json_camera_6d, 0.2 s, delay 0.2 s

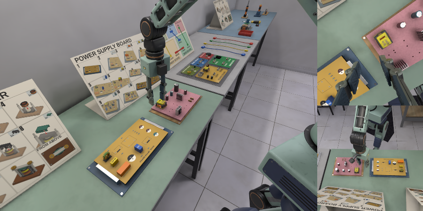R -7 -34 707, 3 78 62, 81 -39 44, 45. Base. Camera 528, -3 -78 -63
{"arm": {"position": [-0.007, -0.034, 0.707], "rotation": [-0.587, -0.493, 0.642, 0.809, -0.385, 0.444], "gripper": 0.045}, "base": [0.000, 0.000, 0.000]}

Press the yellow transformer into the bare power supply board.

{"arm": {"position": [0.011, -0.043, 0.769], "rotation": [-0.819, -0.341, 0.462, 0.573, -0.528, 0.627], "gripper": 0.045}, "base": [0.000, 0.000, 0.000]}
